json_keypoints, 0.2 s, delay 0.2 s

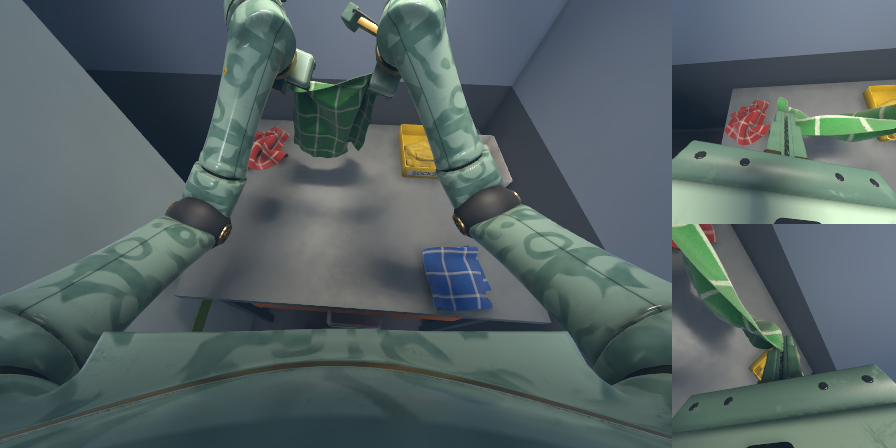R 642 -99 1113, 74 -2 -68, 64 -31 70, 2. L 643 97 1111, 76 0 -65, -22 -94 -25, 2. Base. Head 0 60. Camera 129 1 1374, 50 0 -87, 0 -100 0
{"right": {"points": [553.9, -96.6, 1194.4, 635.3, -95.5, 1105.5, 649.3, -102.3, 1120.9]}, "left": {"points": [552.1, 96.7, 1189.2, 640.3, 86.1, 1107.8, 645.2, 107.2, 1113.4]}, "base": [0.0, 0.0, 0.000], "head": [-0.001, 1.049]}

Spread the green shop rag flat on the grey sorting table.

{"right": {"points": [551.7, -97.5, 1195.1, 633.8, -96.6, 1107.1, 646.8, -102.9, 1121.4]}, "left": {"points": [549.8, 95.7, 1190.2, 638.5, 86.4, 1109.3, 642.9, 105.3, 1114.4]}, "base": [-78.0, -30.1, -0.060]}
